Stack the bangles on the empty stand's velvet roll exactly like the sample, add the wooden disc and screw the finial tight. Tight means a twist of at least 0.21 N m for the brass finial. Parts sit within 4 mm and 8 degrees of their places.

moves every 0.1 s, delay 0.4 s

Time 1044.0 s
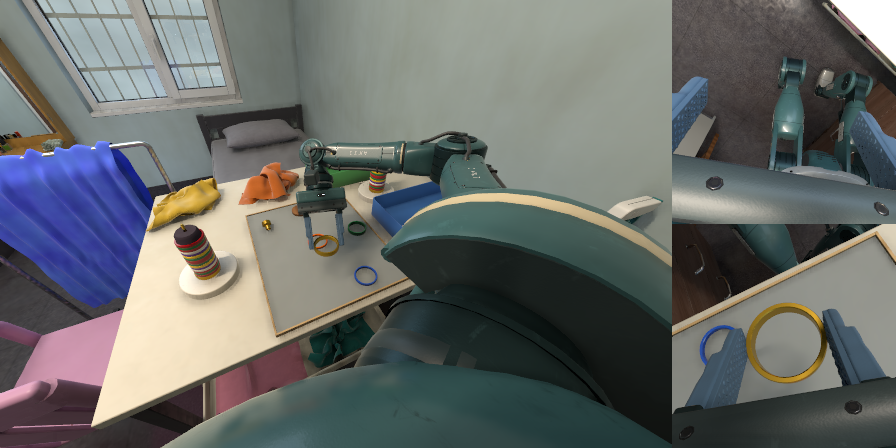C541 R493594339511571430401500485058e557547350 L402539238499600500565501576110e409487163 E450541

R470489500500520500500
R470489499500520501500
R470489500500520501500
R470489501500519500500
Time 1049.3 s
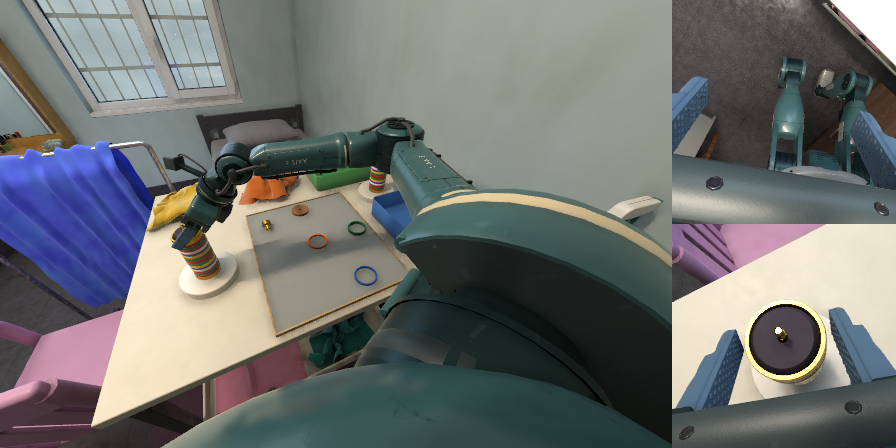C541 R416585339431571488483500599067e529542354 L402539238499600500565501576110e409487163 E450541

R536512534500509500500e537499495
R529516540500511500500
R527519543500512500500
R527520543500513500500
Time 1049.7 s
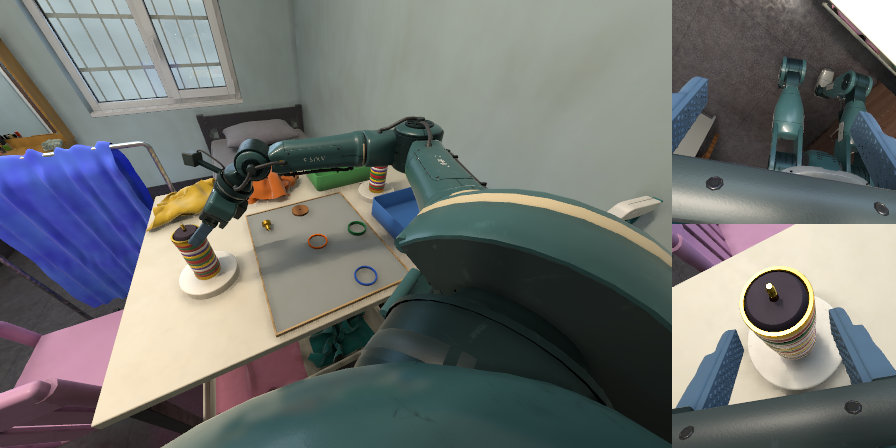C541 R426584342430571489485500599067e539542354 L402539238499600500565501576110e409487163 E450541

R527519544500513500500
R527518543500513500500
R527518543500513500500
R528519543501513499500
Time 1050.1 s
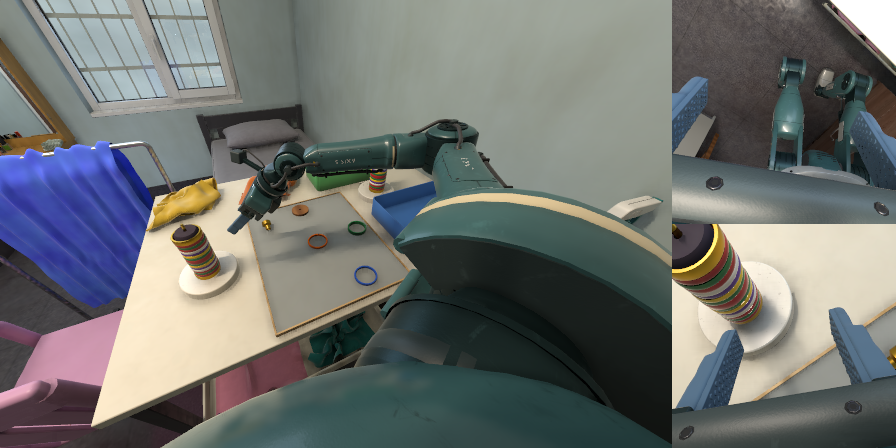C541 R439590358429571500500500600067e553542351 L402539238499600500565500576110e409487163 E450541

R528519544501512499500
R527519543500512500500
R527518543500511500500
R526518541500509500500
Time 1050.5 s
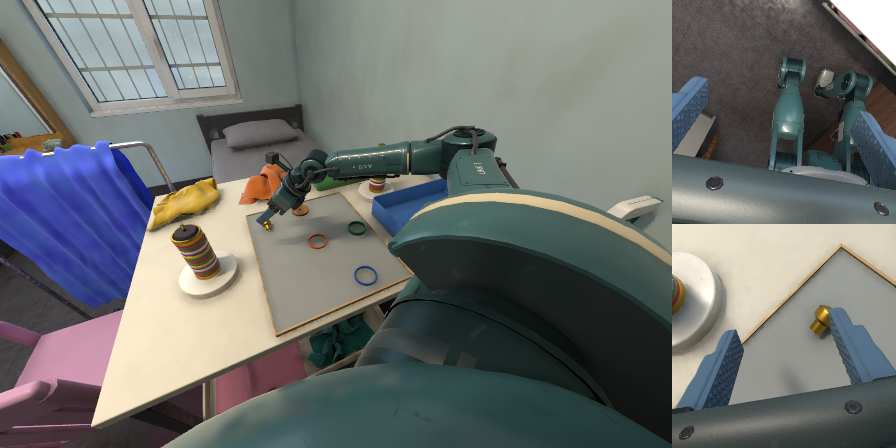C541 R451598376430570513519501598067e560544349 L402539238499600500565501576110e409487163 E450541

R522514534500507500500
R516511525500505500500e496500502
R508506513
R503502505
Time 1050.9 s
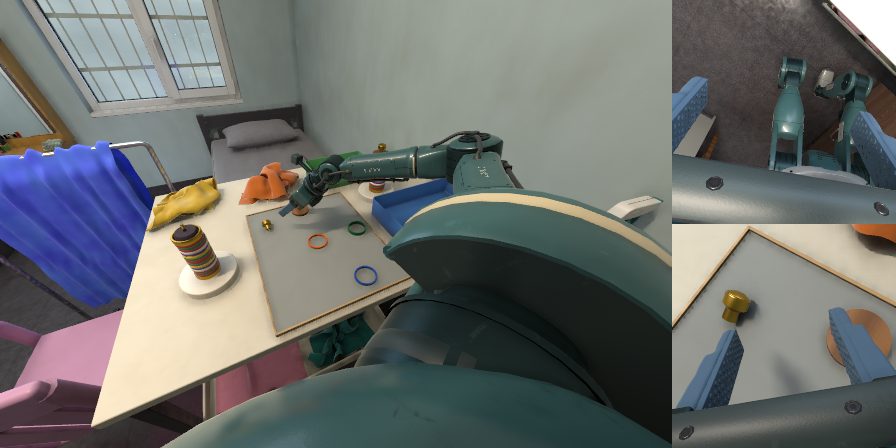C541 R461605392434571524534500594067e563546348 L402539238499600500565501576110e409487163 E450541

hold
hold
R494507503
R488514505
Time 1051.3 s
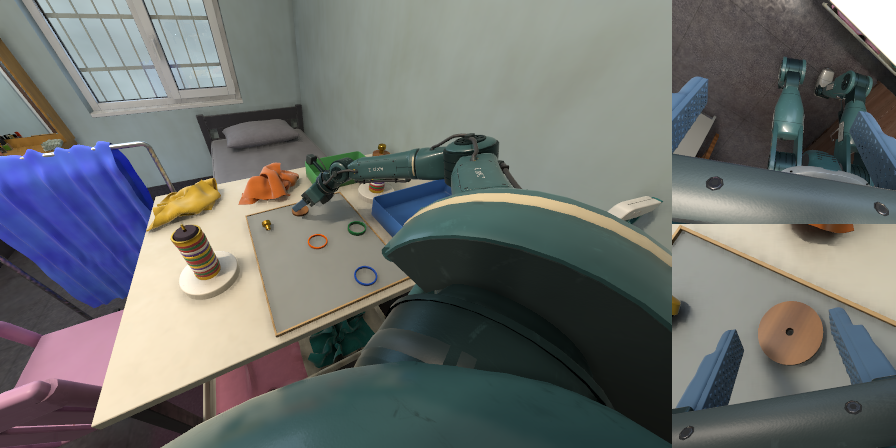C541 R469611406436571530542501591067e562547348 L402539238499600500565501576110e409487163 E450541

R489518504
R496515502
R500509501
hold
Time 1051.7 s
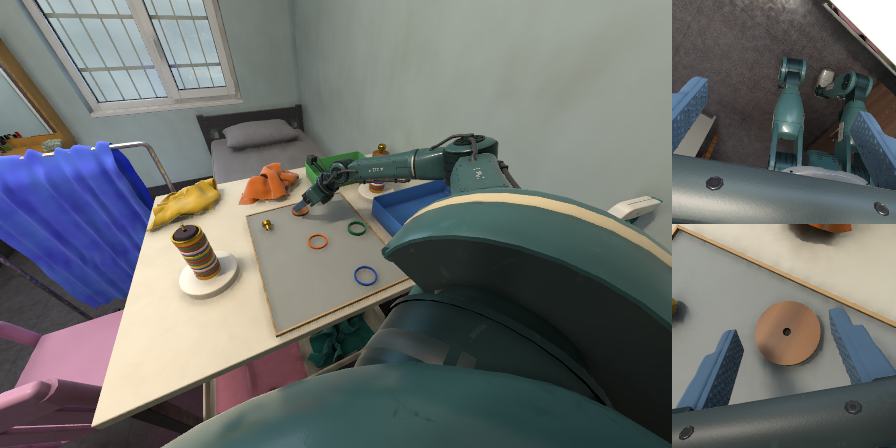C541 R468612407436571530542500591067e561547348 L402539238499600500565501576110e409487163 E450541

R500501500
R500500500500500500482
hold
R500500500
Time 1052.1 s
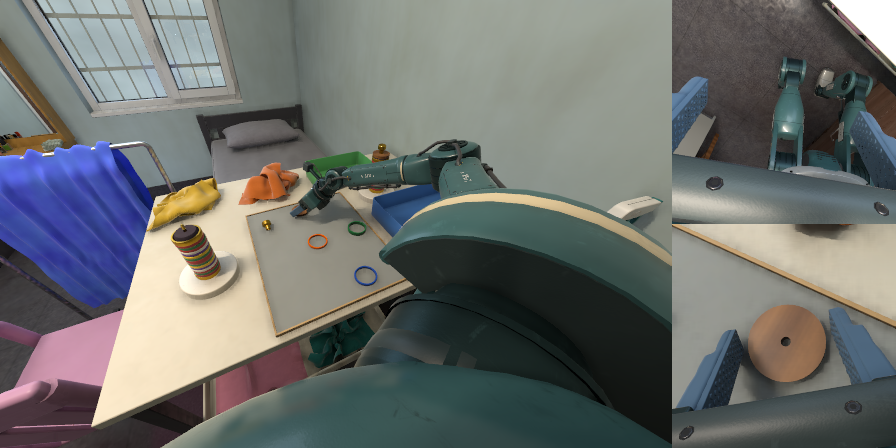C541 R466618408436571530542500591067e557550350 L402539238499600500565501576110e409487163 E450541

hold
hold
hold
R499486498500500500504
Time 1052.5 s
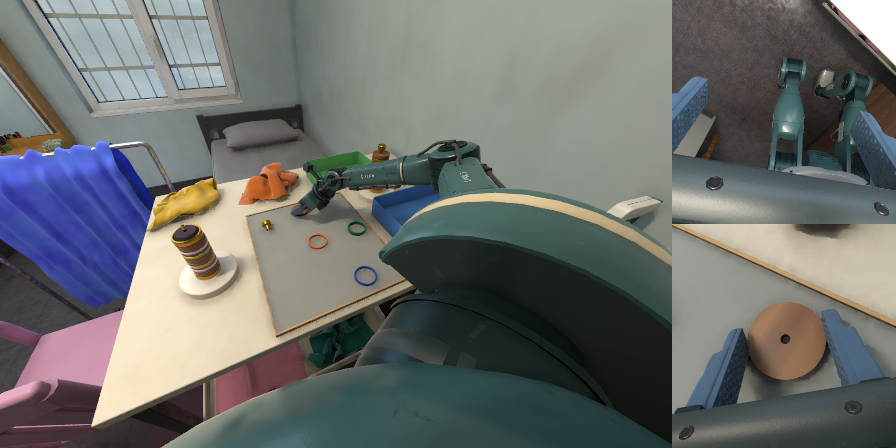C541 R466618408436571530542500591057e557550350 L402539238499600500565501576110e409487163 E450541

R496471494500499500500
R489463482500495500500
R481466470500490500500
R477469463500488500500
R476470461500488500500
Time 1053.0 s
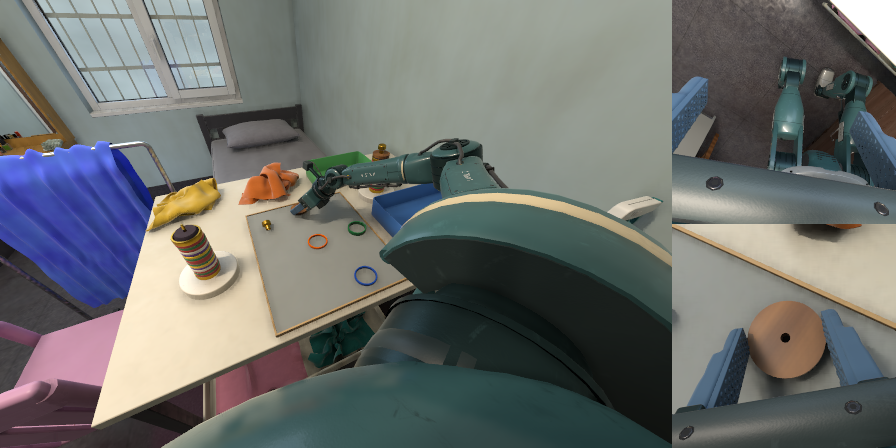C541 R465615407436571530542500591056e557549349 L402539238499600500565501576110e409487163 E450541

R476470460500488500500
R476471460500487500500
R475470460500487500500
R476471460499488500500e490492504
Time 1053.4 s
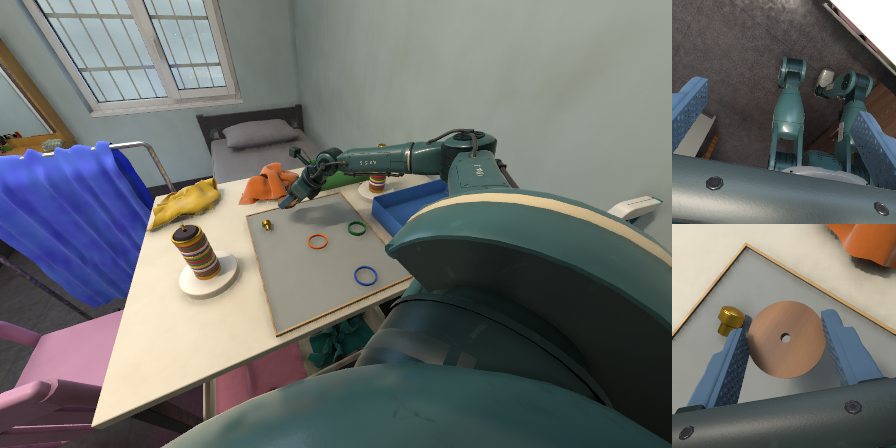C541 R458601394433571521530500595056e560545349 L402539238499600500565501576110e409487163 E450541

R476471461499488500500e488491505
R476472460500488500500e485492504
R475475458500488500500e481494505
R474479456500488500500e479493505
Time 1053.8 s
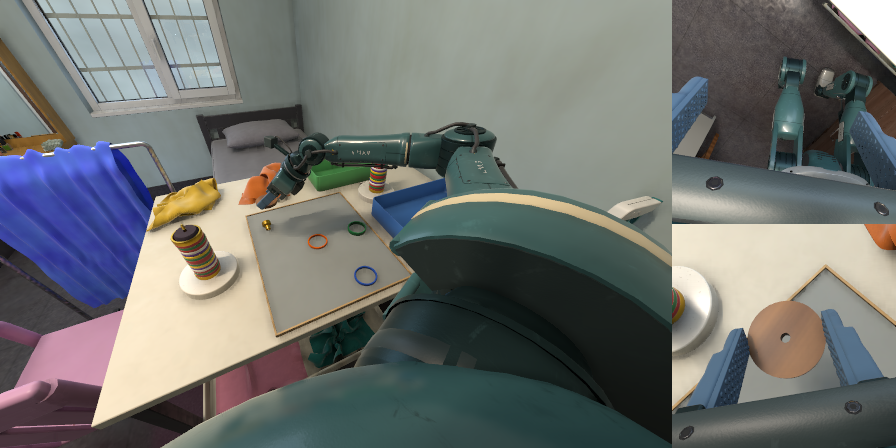C541 R448588377430571509512500599056e558543350 L402539238499600500565501576110e409487163 E450541

R474486456499490500500
R474492456499492500500
R478497463500494501500
R484500472500496501500
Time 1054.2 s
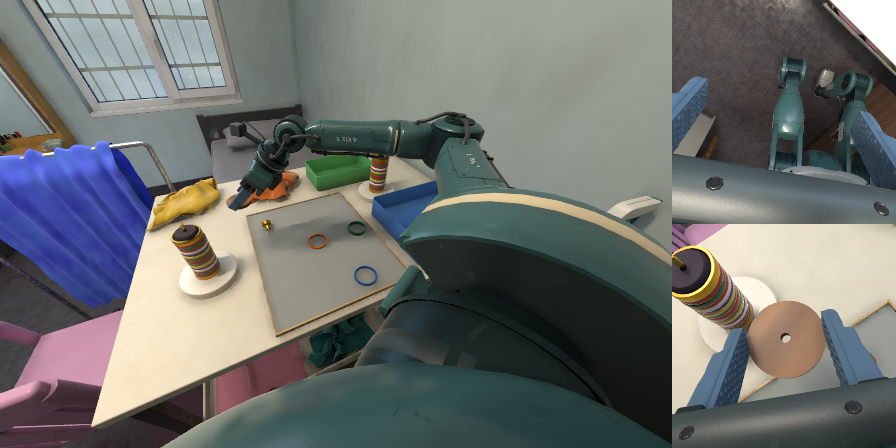C541 R438577360430571496495500600056e552539352 L402539238499600500565501576110e409486163 E450541

R491501485
hold
hold
hold
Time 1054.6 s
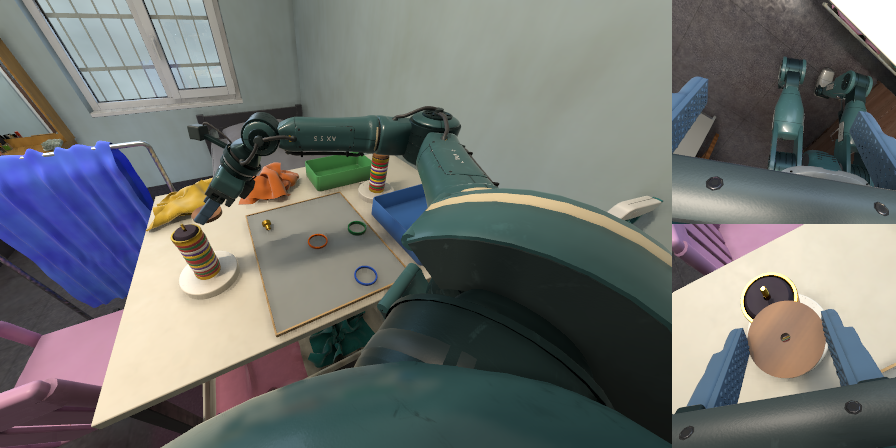C541 R428573343430571489484500599056e542538353 L402539238499600500565501576110e409486163 E450541

hold
R490501498
R479502497
R475502496
R479502497
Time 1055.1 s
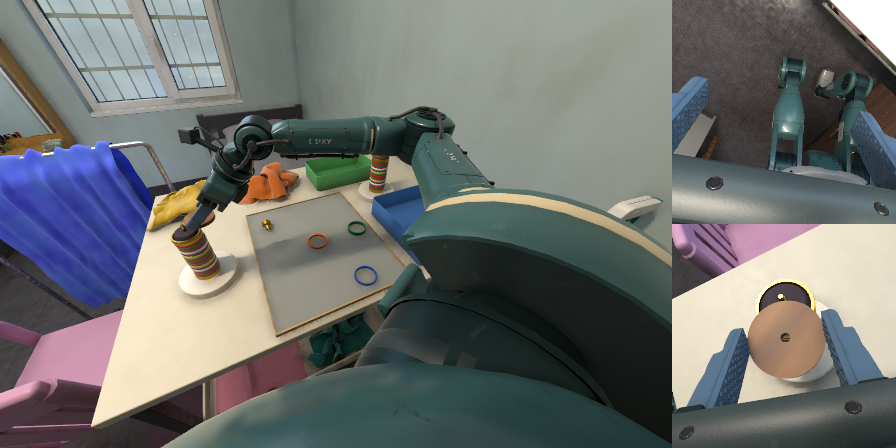C541 R426574341430571488483500599056e540538354 L402539238499600500565501576110e409486163 E450541

R487502498
R495504499
R500506500
R501508500
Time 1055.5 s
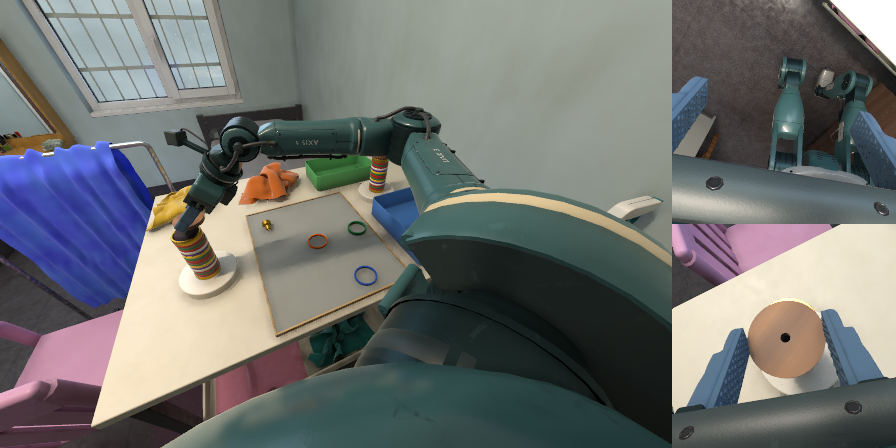C541 R420574340430571488483501599056e533538354 L402539238499600500565501576110e409486163 E450541

R500511500e501501500
R500512500
R500508500
hold
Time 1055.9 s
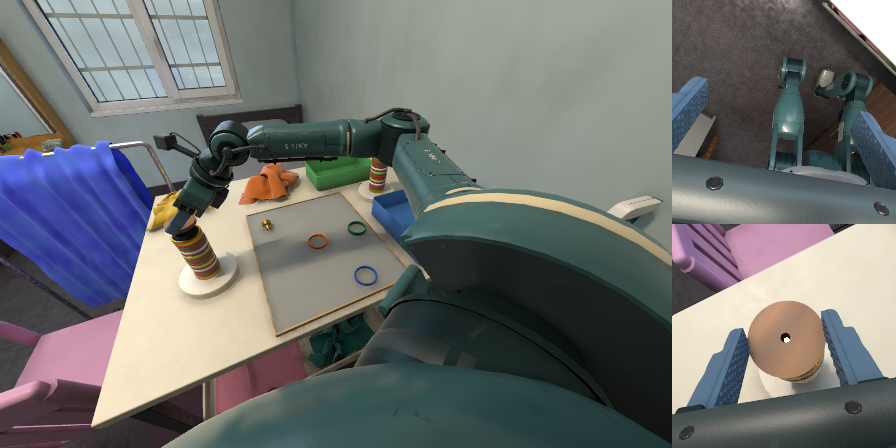C541 R416576339430571488483500599056e530538354 L402539238499600500565501576110e409486163 E450541

hold
hold
R500502500500500499515
R500502500500500499511
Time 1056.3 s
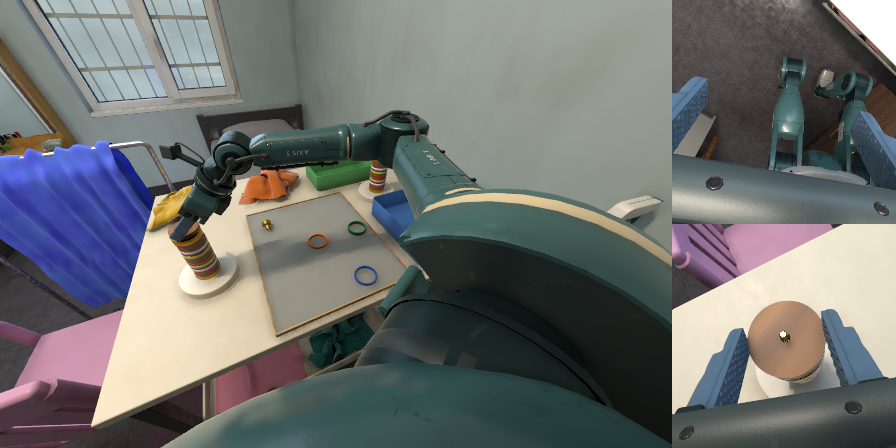C541 R416580339430570488483500599056e530539354 L402539238499600500565501576110e409486163 E450541

hold
hold
R509497501
R524495504
R532496510499503499500
